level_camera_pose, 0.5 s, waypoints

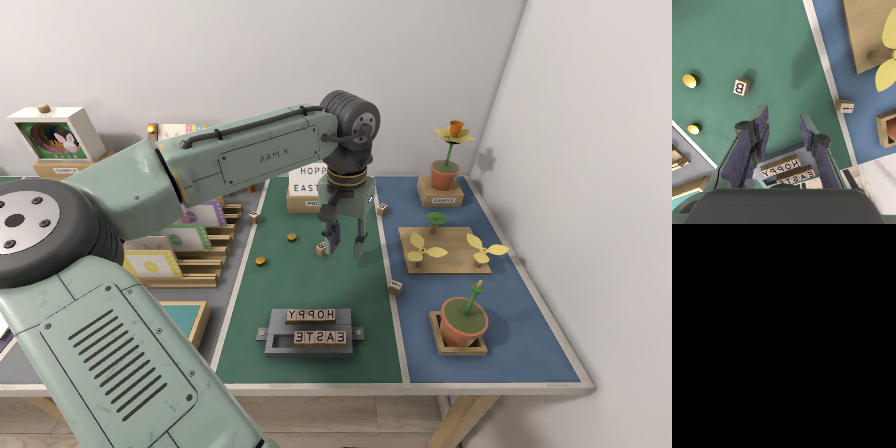R 18 427 429, 0 100 -1, 91 -1 -42, 40. Base. Camera 513, 0 66 75, 100 0 0
R505607357500600499591499458040 B500500500

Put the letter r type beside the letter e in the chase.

R521608390500600500589500546040
